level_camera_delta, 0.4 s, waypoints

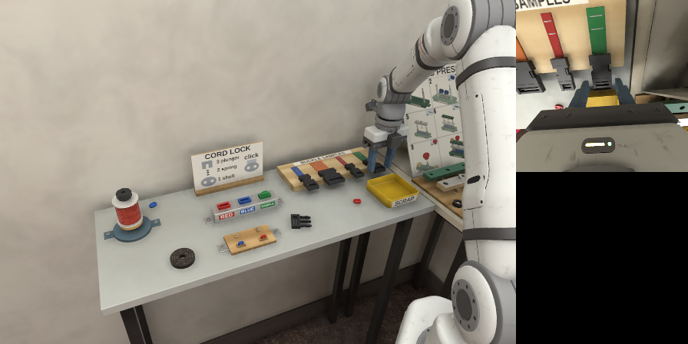R 342 567 884, 1 100 -1, 92 0 38, 48. Camera 610, 0 55 83, 100 1 0

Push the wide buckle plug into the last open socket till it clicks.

R513433471500500500540
